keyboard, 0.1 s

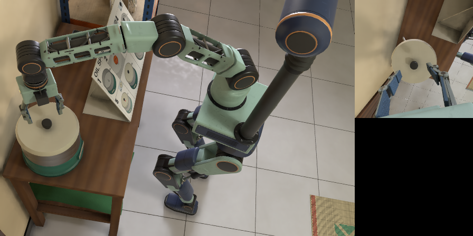R -233 1102 617, 0 100 0, 90 0 44, 82. Base. Camera 1375, 15 86 50, 99 -17 0

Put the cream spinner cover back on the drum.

> r8 z6
